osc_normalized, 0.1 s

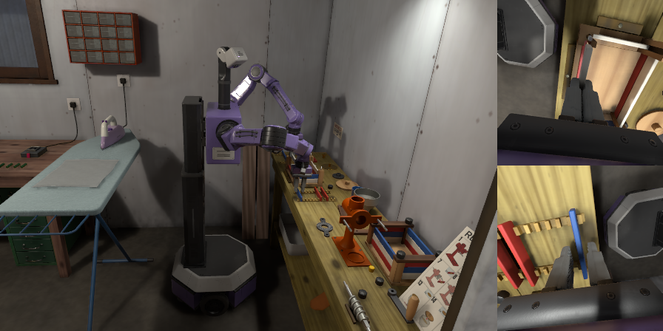R 420 -235 46, 0 0 -100, -100 0 0, 24. L 436 41 130, 0 0 -100, 100 0 0, 6. Base. Camera 11 -1675 760, 10 92 -38, 100 -9 4

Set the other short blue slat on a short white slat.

[0.002, 0.001, -0.016, 0.000, 0.000, 0.000, 0.48, -0.001, 0.001, -0.027, 0.001, 0.001, 0.006, 1.00, 0.000, 0.000, 0.000]
